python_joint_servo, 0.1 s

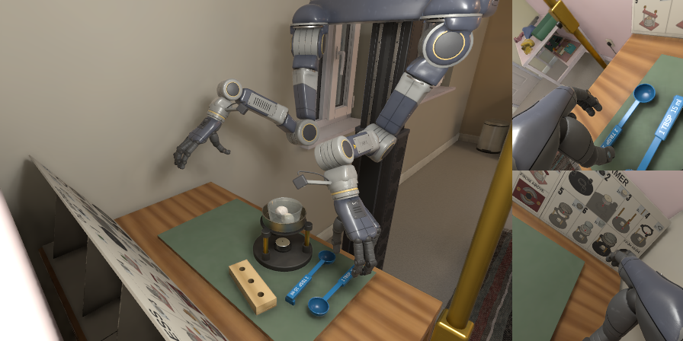R joints -26 21 45 105 -4 -85 -20, 502 -260 1008, 0 0 -100, 100 -5 0, 96, tips 15 -37 106, 21 130 107, 4 130 108, -13 131 104, -31 124 85. L joints -62 26 67 88 -54 -80 64, 470 229 909, 0 -4 -100, -35 -94 4, 60, tips 15 -9 125, 24 -84 125, 6 -84 125, -10 -40 66, -21 -39 59. Torso joints 717. Base. Camera 971 484 1364, -62 -67 -41, -73 68 -2
right.servo_j([-0.452, 0.372, 0.778, 1.831, -0.068, -1.475, -0.341])
right.gripper.move(0.096)
right.move_thumb(0.015, -0.037, 0.106)
right.move_index(0.021, 0.130, 0.107)
right.move_middle(0.004, 0.130, 0.108)
right.move_ring(-0.013, 0.131, 0.104)
right.move_little(-0.031, 0.124, 0.085)
left.servo_j([-1.077, 0.446, 1.178, 1.534, -0.945, -1.403, 1.109])
left.gripper.move(0.060)
left.move_thumb(0.015, -0.009, 0.125)
left.move_index(0.024, -0.084, 0.125)
left.move_middle(0.006, -0.084, 0.125)
left.move_ring(-0.010, -0.040, 0.066)
left.move_little(-0.021, -0.039, 0.059)
torso.move(0.717)
base.move(0.000, 0.000, 0.000)

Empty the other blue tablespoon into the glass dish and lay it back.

right.move_little(-0.031, 0.125, 0.084)
left.servo_j([-1.108, 0.376, 1.174, 1.619, -0.831, -1.372, 0.951])
left.move_thumb(0.015, -0.010, 0.125)
